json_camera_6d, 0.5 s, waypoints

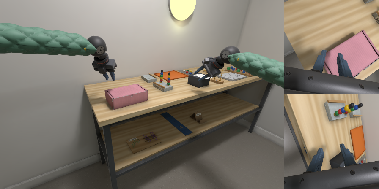R 358 -118 873, -45 41 79, -32 -90 29, 44. L -182 -96 783, 12 58 81, 97 10 -21, 30. Base. Head -8 24. Camera 388, 0 -91 -42
{"right": {"position": [0.358, -0.118, 0.873], "rotation": [-0.834, 0.118, -0.539, -0.316, -0.903, 0.291], "gripper": 0.044}, "left": {"position": [-0.182, -0.096, 0.783], "rotation": [0.205, -0.809, 0.551, 0.972, 0.102, -0.212], "gripper": 0.030}, "base": [0.000, 0.000, 0.000], "head": [-0.138, 0.427]}

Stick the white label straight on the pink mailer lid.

{"right": {"position": [0.515, -0.128, 0.924], "rotation": [-0.869, 0.208, -0.449, -0.249, -0.968, 0.033], "gripper": 0.044}, "left": {"position": [-0.182, -0.095, 0.784], "rotation": [0.205, -0.809, 0.551, 0.972, 0.101, -0.212], "gripper": 0.030}, "base": [0.000, 0.000, 0.000], "head": [-0.138, 0.427]}
